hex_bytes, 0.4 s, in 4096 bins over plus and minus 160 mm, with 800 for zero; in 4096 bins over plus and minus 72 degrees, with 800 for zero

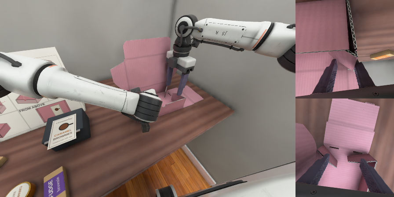R 135 306 413, 1 100 0, 44 -1 -90, 82. L -76 322 366, -29 55 78, -91 8 -40, 41. Base. Head -13 43. Camera 388, 0 68 73, 100 0 0

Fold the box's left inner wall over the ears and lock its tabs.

8008008008008008005BB7437F575B89C87172590A8017FE7FF800800
